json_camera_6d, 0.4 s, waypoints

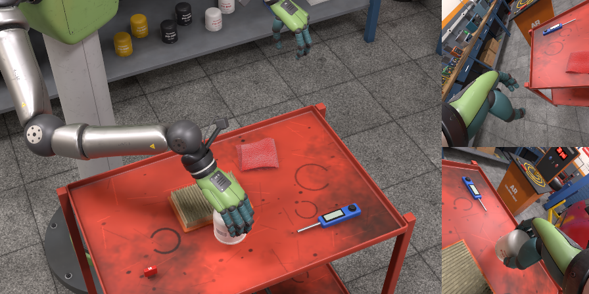R 22 152 1477, 3 70 72, 78 43 -45, 65, tips 16 8 125, 21 87 126, 4 89 125, -13 84 122, -28 86 109. L 181 -259 1766, 4 69 72, -80 -41 43, 50, tips 15 -14 125, 24 -79 126, 6 -80 125, -10 -40 66, -22 -39 60. Camera 1275, -2 -69 -72
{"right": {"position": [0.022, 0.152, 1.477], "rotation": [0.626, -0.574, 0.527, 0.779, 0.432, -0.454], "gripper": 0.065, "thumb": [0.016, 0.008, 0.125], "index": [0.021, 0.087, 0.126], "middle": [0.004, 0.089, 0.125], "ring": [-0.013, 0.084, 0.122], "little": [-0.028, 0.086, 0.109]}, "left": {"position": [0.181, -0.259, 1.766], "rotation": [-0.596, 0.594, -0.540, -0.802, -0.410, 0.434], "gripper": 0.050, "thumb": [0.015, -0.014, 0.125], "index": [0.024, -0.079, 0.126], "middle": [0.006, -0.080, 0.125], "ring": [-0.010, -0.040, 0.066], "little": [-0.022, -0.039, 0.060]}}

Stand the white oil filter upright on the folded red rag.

{"right": {"position": [0.035, 0.113, 1.502], "rotation": [0.623, -0.575, 0.530, 0.781, 0.431, -0.451], "gripper": 0.050, "thumb": [0.015, 0.040, 0.119], "index": [0.020, 0.069, 0.124], "middle": [0.004, 0.077, 0.123], "ring": [-0.013, 0.081, 0.122], "little": [-0.028, 0.086, 0.109]}, "left": {"position": [0.180, -0.258, 1.766], "rotation": [-0.596, 0.594, -0.540, -0.802, -0.410, 0.434], "gripper": 0.050, "thumb": [0.015, -0.014, 0.125], "index": [0.024, -0.080, 0.126], "middle": [0.006, -0.080, 0.125], "ring": [-0.010, -0.040, 0.066], "little": [-0.021, -0.039, 0.060]}}
